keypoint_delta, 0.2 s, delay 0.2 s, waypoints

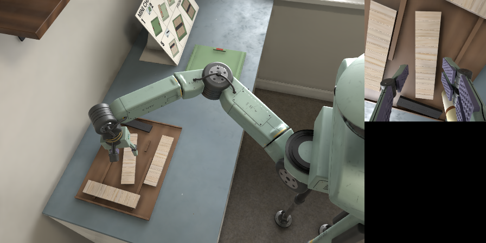R -286 950 479, 1 100 5, -100 2 -5, 57. Base. Camera 1031, -7 84 53, 100 8 0

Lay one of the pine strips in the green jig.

R493511505496501499496499504 B500500500
